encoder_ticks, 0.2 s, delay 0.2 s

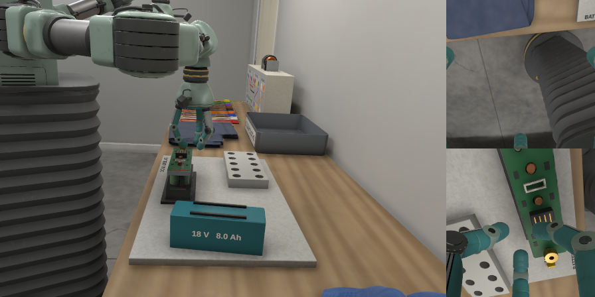R joints 88 68 -88 125 -126 110 92, 388 -327 133, 1 0 -100, -33 94 0, 30, tips 0 -23 147, 20 11 146, -20 12 146. L joints 114 28 -87 102 -109 123 -56, 440 103 331, 0 0 -100, 0 -100 0, 142, tips 0 82 147, 71 -41 147, -71 -41 147. Torso joints 396. Base. Camera 60 -1074 379, 46 83 -30, 88 -47 6
3052,2819,1051,3471,612,3303,3097,30,0,-23,147,20,11,146,-20,12,146,3350,2369,1061,3210,813,3452,1408,142,0,82,147,71,-41,147,-71,-41,147,396,0,0,2048

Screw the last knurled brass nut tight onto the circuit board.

3055,2891,1013,3401,623,3254,2771,30,0,-24,147,21,12,147,-20,12,146,3350,2369,1060,3210,813,3452,1408,142,0,82,147,71,-41,147,-71,-41,147,396,0,0,2048
